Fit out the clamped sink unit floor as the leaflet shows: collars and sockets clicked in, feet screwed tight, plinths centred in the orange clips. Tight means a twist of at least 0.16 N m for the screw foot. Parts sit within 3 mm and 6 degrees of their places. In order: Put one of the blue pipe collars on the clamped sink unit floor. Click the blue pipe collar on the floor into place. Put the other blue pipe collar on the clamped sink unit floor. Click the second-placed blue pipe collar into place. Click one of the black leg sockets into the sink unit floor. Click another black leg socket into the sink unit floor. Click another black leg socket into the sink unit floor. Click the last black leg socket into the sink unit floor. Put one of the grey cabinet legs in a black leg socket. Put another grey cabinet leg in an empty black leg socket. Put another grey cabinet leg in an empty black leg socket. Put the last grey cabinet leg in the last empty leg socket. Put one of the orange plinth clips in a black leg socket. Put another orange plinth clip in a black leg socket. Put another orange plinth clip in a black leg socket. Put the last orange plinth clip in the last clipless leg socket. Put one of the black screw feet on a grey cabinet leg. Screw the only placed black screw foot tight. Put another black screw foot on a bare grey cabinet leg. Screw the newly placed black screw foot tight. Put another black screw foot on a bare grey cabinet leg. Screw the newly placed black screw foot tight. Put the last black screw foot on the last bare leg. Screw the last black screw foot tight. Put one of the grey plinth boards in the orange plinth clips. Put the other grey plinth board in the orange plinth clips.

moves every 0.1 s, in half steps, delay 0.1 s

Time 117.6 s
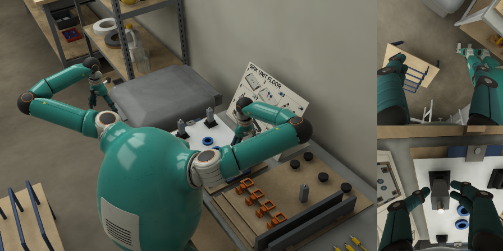C540 R533803569499600499413498450039t500471645i512528646m488527646e572727508 L376770619500600500584500445126t500575645i512426647m488426647e322719569

R500458500
R500442500
R500432500
R499436498
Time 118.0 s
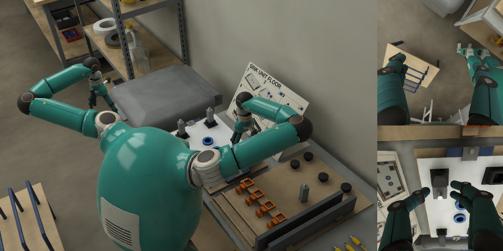C540 R533794569499600499413499450039t500471645i512528646m488527646e572723507 L376770619500600500584500445126t500575645i512426647m488426647e322719569

R500452500e492474496
R500470500
R500486500
hold
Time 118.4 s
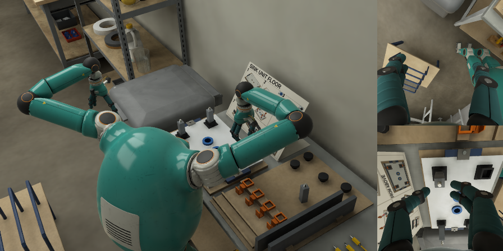C540 R533783569499600499413499450039t500471645i512528646m488527646e570718505 L376770619500600500584500445126t500575645i512426647m488426647e322719569

hold
B500501496
B499504483
B497508465
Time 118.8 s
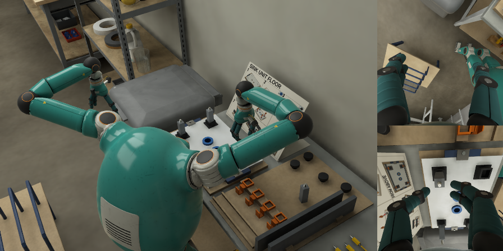C540 R534783567499600499412498452039t500471645i512528646m488527646e570718503 L377770621499600500583500444126t500575645i512426647m488426647e322719571

B496511449
B495513440
B495514436
B495514439
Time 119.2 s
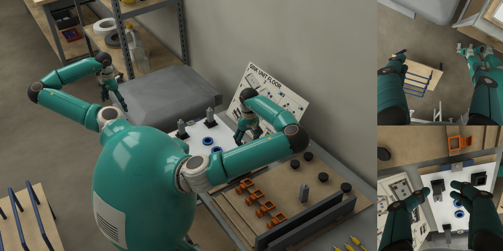C540 R536783554499600499406498465039t500471645i512528646m488527646e564718488 L389770630500600500573500432126t500575645i512426647m488426647e326719586

B496512447
B497509461
B498505479
hold
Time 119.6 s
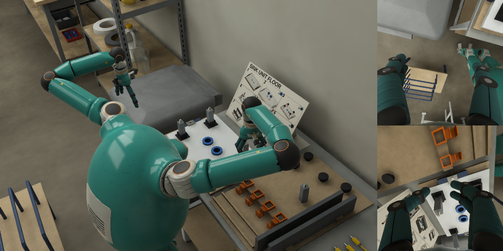C540 R536783542499600499402498479039t500471645i512528646m488527646e553718470 L402770638499600500563500422126t500575645i512426647m488426647e335719605

hold
hold
hold
hold
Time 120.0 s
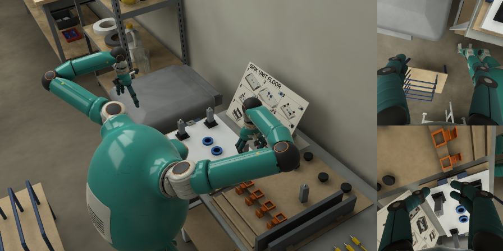C540 R536783541499600499402498479039t500471645i512528646m488527646e552718469 L402770638499600500563500422126t500575645i512426647m488426647e335719606

R509502495t500499500i500501500m500501500
R521504487
R540508475m500501500
R558510465500498500500
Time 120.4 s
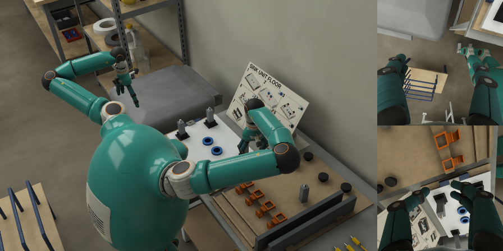C540 R539783540499600499402498479040t500471645i512529646m488528646e552718468 L402770638500600500563500422126t500575645i512426647m488426647e335719606

R577514453
R592518444501498497500
R599520440501498497500
R601518439
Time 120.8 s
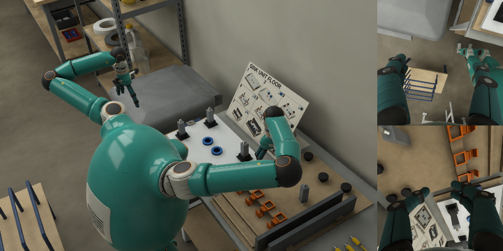C540 R557787529499600499402499478041t500471645i512529646m488528646e551721457 L402770638500600500563500422126t500575645i512426647m488426647e335719606

R599518440499498498500e491508465
R595518441e492504475
R583518449499498498500
R565518461
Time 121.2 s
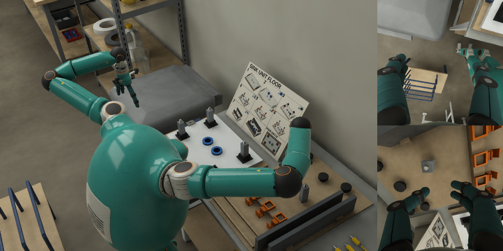C540 R578791516499600499403499477041t500471645i512529646m488528646e550723449 L402770638500600500563500422126t500575645i512426647m488426647e335719606

R539520477
R518518490
R506512498
R500506500
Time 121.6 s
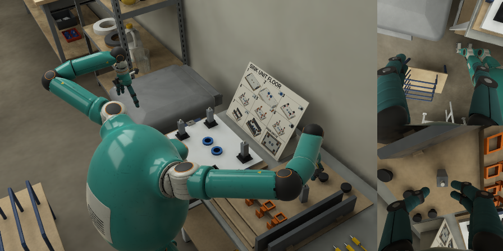C540 R586795512499600499403499476041t500471645i512529646m488528646e550725448 L402770638500600500563500422126t500575645i512426647m488426647e335719606

hold
hold
hold
R499508496502502499500
R498518492502504499500
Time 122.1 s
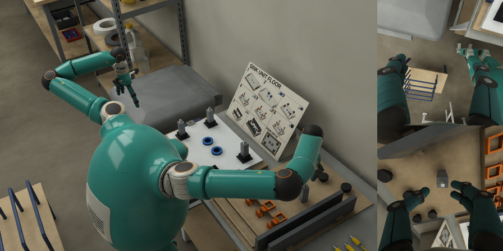C540 R585796512500600500403500477041t500471645i512529646m488528646e550726447 L402770638500600500563500422126t500575645i512426647m488426647e335719606

R497532490500506500500
R497544490500508500500
R498548494500506500500
R499544498
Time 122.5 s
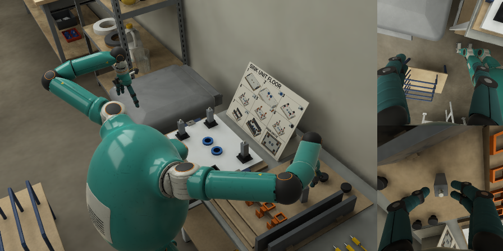C540 R585804510500600500402500481041t500471645i512529646m488528646e550728446 L402770638500600500563500422126t500575645i512426647m488426647e335719606

R500536500
R500526500
R500512500
R500504500
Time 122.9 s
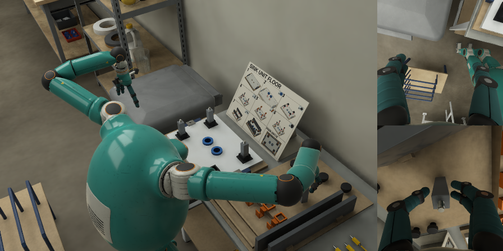C540 R585810510500600500402500481041t500471645i512529646m488528646e551730447 L402770638500600500563500422126t500575645i512426647m488426647e335719606

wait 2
Rt500503500i500496500m500496500
Rt500511500i500488500m500488500
hold
Rt500511500i500489500m500490500
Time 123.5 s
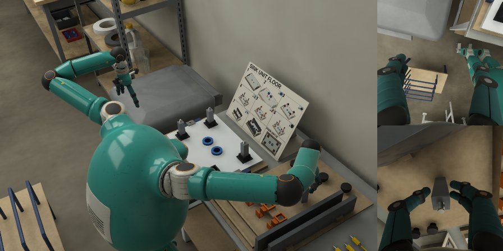C540 R585810510500600500402500481028t500477645i512522647m488522647e551731447 L402770638500600500563500422126t500575645i512426647m488426647e335719606

Rt500504499i500496499m500496499
Rt500512495i500491496m500491496
Rt500521490i500485493m500484493
Rt500522490i500484493m500484493
Rt500522490i500483493m500482493
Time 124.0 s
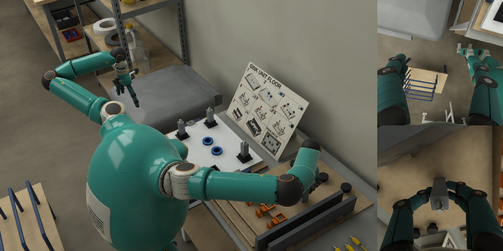C540 R585810510500600500402500481020t500481645i512518646m488518646e551731447 L402770638500600500563500422126t500575645i512426647m488426647e335719606

Ri500483494
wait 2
R498488501
R492478502
R473470513500498500500
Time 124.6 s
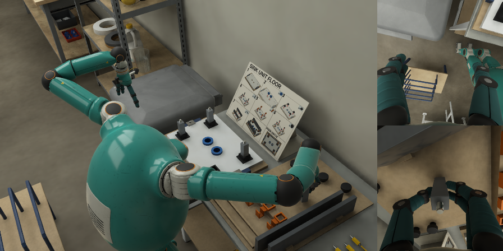C540 R584809510500600500402500482020t500481645i512518646m488518646e550730447 L402770638500600500563500422126t500575645i512426647m488426647e335719606

R447470525500494500500
R420474538500490500500e497478505
R401482545498490501500e502482514
R394484550499490503500
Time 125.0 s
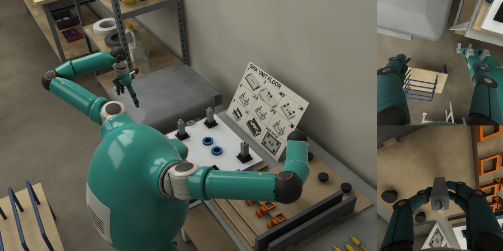C540 R571803516500600500403500476020t500481645i512518646m488518646e550727446 L402770638499600500563500422126t500575645i512426647m488426647e335719606

R392484550501488502500
R392480550501488502500
R392482550499488503500
R392484550499488503500e513490563
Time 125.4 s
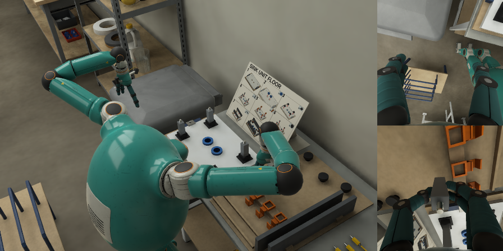C540 R544799528500600499406499467020t500481645i512518646m488518646e552725456 L402770638500600500563500422126t500575645i512426647m488426647e335719606

R392482550501488502500e510486572
R390482551501490502500e509488581
R390482551501490502500e504490593
R391484548501488502500e497488599
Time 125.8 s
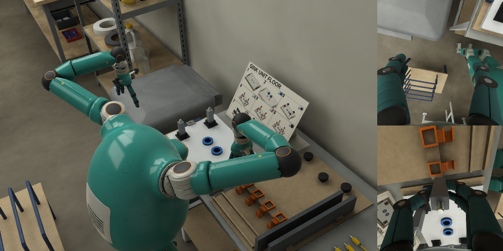C540 R521795539500600499409499460020t500481645i512518646m488518646e554722474 L402770638499600500563500422126t500575645i512426647m488426647e335719606

R397484547501488502500
R408486541499490503500
R427490533499492503500
R455502522
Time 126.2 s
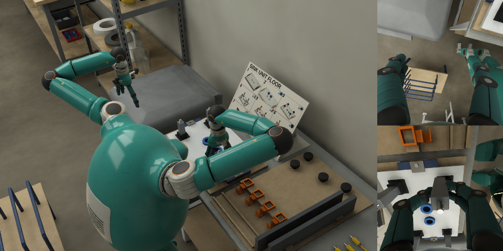C540 R502792547499600499412498453020t500481645i512518646m488518646e552720490 L402770638499600500563500422126t500575645i512426647m488426647e335719606

R478512511
R492514502
R498510501502498499500
R500506500
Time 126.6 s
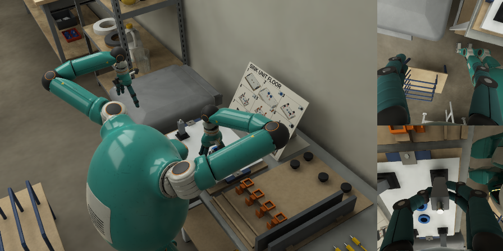C540 R498794549499600499412498452020t500481645i512518646m488518646e550721498 L402770638499600500563500422126t500575645i512426647m488426647e335719606

hold
hold
R500500500
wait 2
R501506502
R499512504499500498500
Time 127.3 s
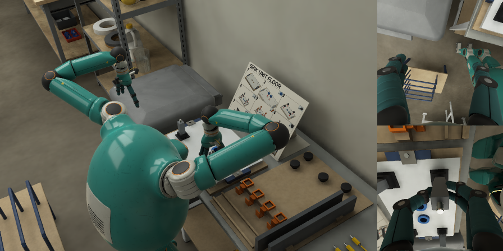C540 R498795549499600499413499452020t500481645i512518646m488518646e550722498 L402770638500600500563500422126t500575645i512426647m488426647e335719606

R499512503
R500510500
R500512500
R500512500
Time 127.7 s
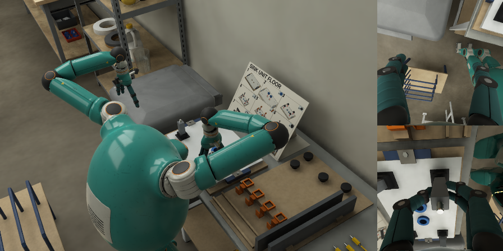C540 R498797550500600499413499451020t500481645i512518646m488518646e550723500 L402770638500600500563500422126t500575645i512426647m488426647e335719606

hold
R500502500
hold
hold
R500508500
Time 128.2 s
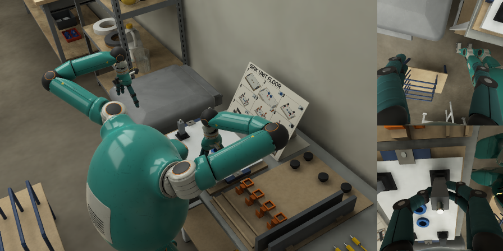C540 R498799550500600499413499452020t500481645i512518646m488518646e550724500 L402770638500600500563500422126t500575645i512426647m488426647e335719606

R500516500
R500518500
R500516500
hold
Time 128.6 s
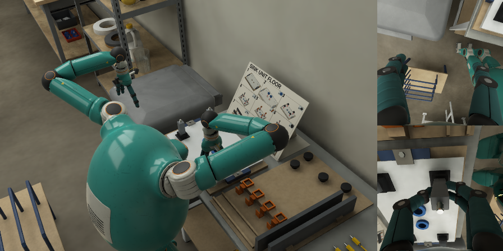C540 R498801550500600499413499451020t500481645i512518646m488518646e551726500 L402770638500600500563500422126t500575645i512426647m488426647e335719606

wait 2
Rt500517493i500487495m500487495
Rt500506498i500495499m500495499
Rt500499500i500501500m500501500
Rt500498500i500502500m500502500
Rt500497500i500503500m500503500
Rt500496500i500504500m500504500
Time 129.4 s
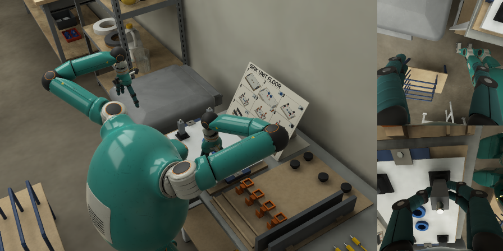C540 R498802550500600499413499452024t500479645i512520646m488520646e551726500 L402770638500600500563500422126t500575645i512426647m488426647e335719606

Rt500493500i500507500m500507500
hold
hold
hold
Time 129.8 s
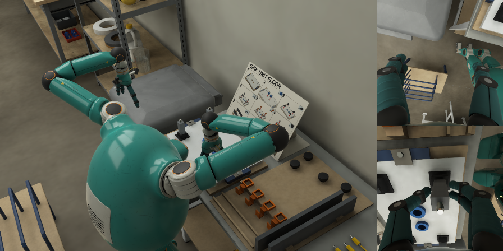C540 R498803550500600499413499452036t500473645i512526646m488526646e551726500 L402770638500600500563500422126t500575645i512426647m488426647e335719606

hold
hold
R500488500
R500470500
R500440500e493458490
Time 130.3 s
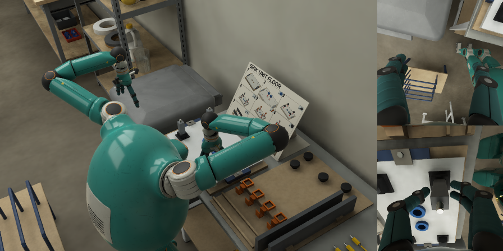C540 R498802550500600499413499452039t500471645i512528646m488527646e551726500 L402770638500600500563500422126t500575645i512426647m488426647e335719606

R501420497500496500500e490448482
R508430493500474500500
R515454489499452498500t500495500i500505500m500505500
R521480485499440498500t500487500i500513500m500514500
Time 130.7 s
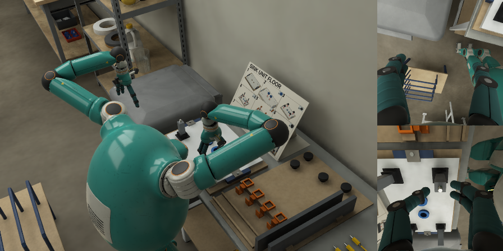C540 R498787549500600500417500445039t500471645i512528646m488527646e549717496 L402770638500600500563500422126t500575645i512426647m488426647e335719606

R522494485499436498500t500479500i500521500m500521500
R522500485499436498500t500482500i500519500m500519500
R521500485499436498500i500512500
R521500485499436498500t500495500m500505500e506506473
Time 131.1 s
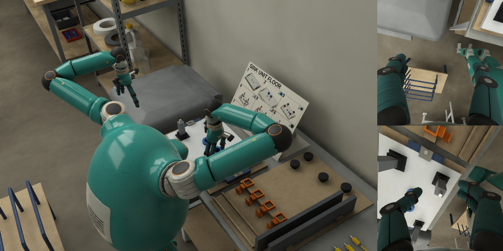C540 R503785546501600500450500413076t500453645i512546647m488546647e551719490 L402770638500600500563500422126t500575645i512426647m488426647e335719606

R522502483499436498500e506504471
R522502483499436498500
R521502485499436498500
R521498485499436498500
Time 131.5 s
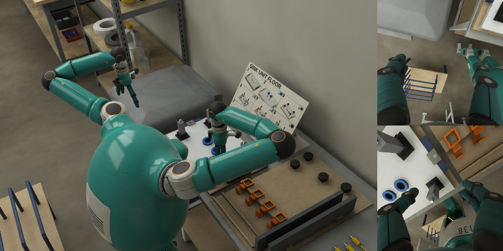C540 R508785542502600500497500400085t500448645i512551647m488551647e553721484 L402770638499600500563500422126t500575645i512426647m488426647e335719606

R521500485497436499500
R522502485499436496500
R522502485499436496500
R520500483497436497500e501502475
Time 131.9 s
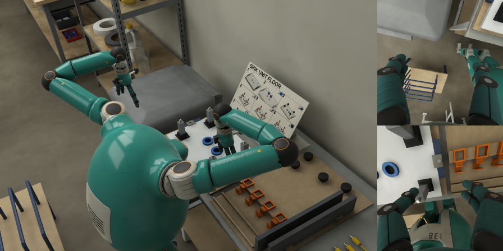C540 R513785539504600501543499410085t500448645i512551647m488551647e554723478 L402770638500600500563500422126t500575645i512426647m488426647e335719606

R521500485497436499500e499500471
R522500485497436499500
R522502485497436497500
R522502483497436497500
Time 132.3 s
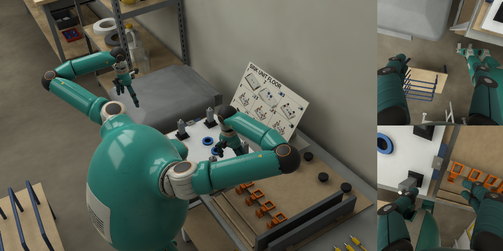C540 R517785536504600501580497440085t500448645i512551647m488551647e554724472 L402770638500600500563500422126t500575645i512426647m488426647e335719606

R521500485499436496500
R521500485499436496500
R520502483497436497500
R522506485495436497500e496500474
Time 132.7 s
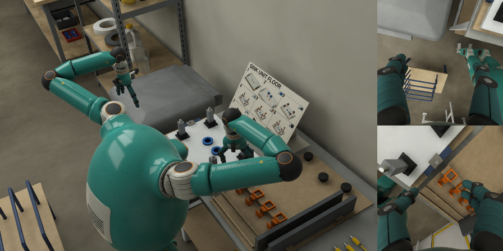C540 R522785532506600502599494485085t500448645i512551647m488551647e554726466 L402770638500600500563500422126t500575645i512426647m488426647e335719606

R522512485495436497500
R521526485497436497500
R519544486497440497500
R512566492497462497500
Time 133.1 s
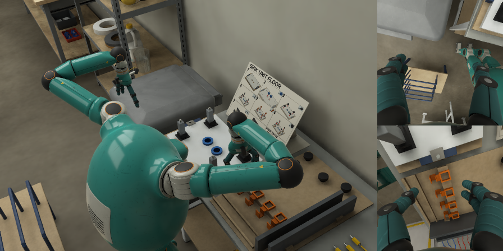C540 R527788529507600502594493532086t500448645i512551647m488551647e554728460 L402770638500600500563500422126t500575645i512426647m488426647e335719606

R505580496499486498500
R500568500
R500542500
R500518500
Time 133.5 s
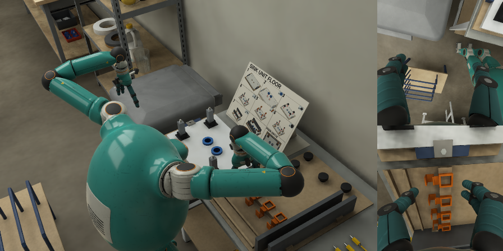C540 R528803528508600502587492548086t500448645i512551647m488551647e555736459 L402770638500600500563500422126t500575645i512426647m488426647e335719606

R500506500
hold
hold
hold
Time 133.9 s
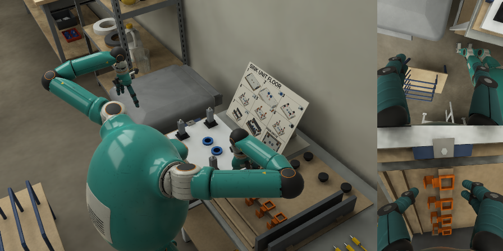C540 R528806528508600503587492548086t500448645i512551647m488551647e555737459 L402770638500600500563500422126t500575645i512426647m488426647e335719606

R498508501
R498518501
R498530501e502510506
R501536502
R500532500
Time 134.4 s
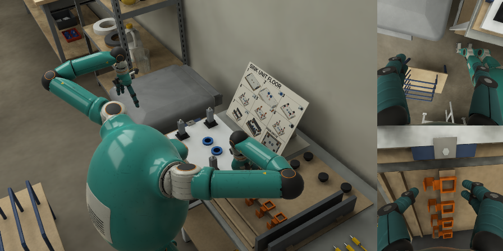C540 R528809528508600502587492548086t500448645i512551647m488551647e555739460 L402770638500600500563500422126t500575645i512426647m488426647e335719606

R500524500
R500514500
hold
hold
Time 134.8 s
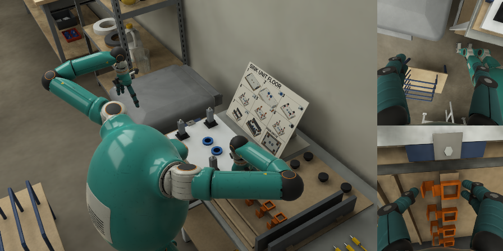C540 R528815528508600502587492548086t500448645i512551647m488551647e555742461 L402770638500600500563500422126t500575645i512426647m488426647e335719606

hold
Rt500508500i500492500m500492500
Ri500488500m500488500
Rt500509500i500489500m500489500
Rt500500501i500501500m500501500
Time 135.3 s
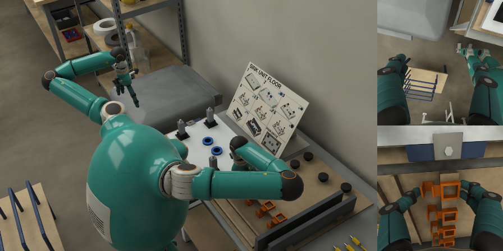C540 R528815528508600503587492548071t500454645i512543647m488543647e555742461 L402770638500600500563500422126t500575645i512426647m488426647e335719606

Rt500504500i500499500m500499500
Rt500509500i500495500m500495500
Rt500510499i500493499m500493499
Rt500512499i500489499m500490499
Rm500489499
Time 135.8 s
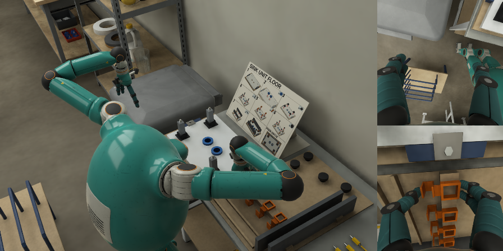C540 R528815528508600503587492548069t500456646i512543647m488543647e555742461 L402770638500600500563500422126t500575645i512426647m488426647e335719606

hold
hold
R500488500
R500472500
R500448500
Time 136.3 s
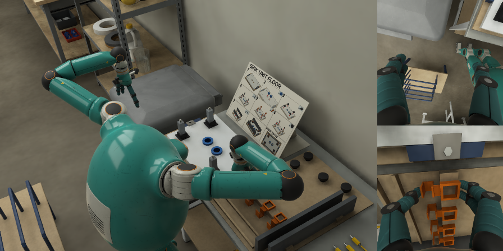C540 R528812528508600503587492548069t500456646i512542647m488542647e555740460 L402770638500600500563500422126t500575645i512426647m488426647e335719606

R500426500
R500402500
R497388503
R486388515e493440517
